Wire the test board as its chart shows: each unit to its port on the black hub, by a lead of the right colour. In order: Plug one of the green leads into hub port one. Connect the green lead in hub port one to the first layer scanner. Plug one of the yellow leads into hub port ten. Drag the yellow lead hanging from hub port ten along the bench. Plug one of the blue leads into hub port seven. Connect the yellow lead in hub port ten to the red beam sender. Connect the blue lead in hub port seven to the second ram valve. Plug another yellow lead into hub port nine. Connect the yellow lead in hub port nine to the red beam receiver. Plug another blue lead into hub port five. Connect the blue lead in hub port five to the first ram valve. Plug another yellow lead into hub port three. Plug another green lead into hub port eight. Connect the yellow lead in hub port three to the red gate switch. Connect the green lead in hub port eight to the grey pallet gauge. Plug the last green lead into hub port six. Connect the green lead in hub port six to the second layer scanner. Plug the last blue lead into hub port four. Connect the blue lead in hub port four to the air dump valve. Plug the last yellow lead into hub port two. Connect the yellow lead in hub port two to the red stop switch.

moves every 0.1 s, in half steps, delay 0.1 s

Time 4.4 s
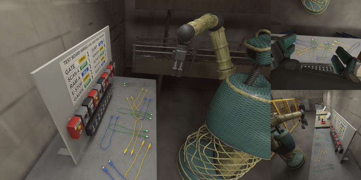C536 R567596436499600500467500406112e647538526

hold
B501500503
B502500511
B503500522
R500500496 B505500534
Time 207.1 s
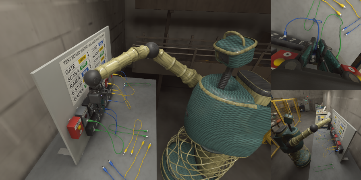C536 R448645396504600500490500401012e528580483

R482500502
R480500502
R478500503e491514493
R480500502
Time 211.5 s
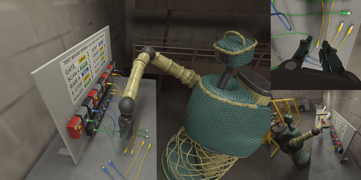C536 R491681374497600494590501457033e522592489

R506566481
R499544492
R498520498498500500500
hold
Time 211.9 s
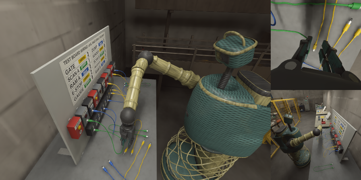C536 R491692372497600494591501459033e520597486

hold
R500498500
R500502500500500500490
R502518498
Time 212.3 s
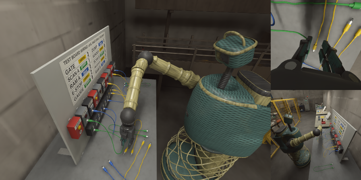C536 R491692372497600493591500459027e520597486

R503534494e491520491
R501540494
R500536500
R500526502
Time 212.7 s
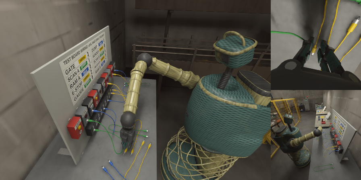C536 R491700371497600494591500459023e518601484

R502520500
hold
R500504500
R500504500500498500490
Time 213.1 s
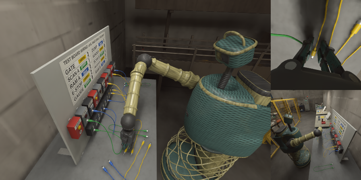C536 R491702371497600494591501459023e518601483

R500504500500498500490
R500504500500500500490
R500504500500500500486
hold
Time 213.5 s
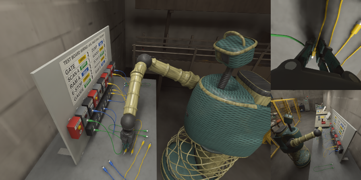C536 R492703371497600494592500460013e518601483

hold
hold
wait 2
R506488501e501498508
R514470502500502500500e506484513
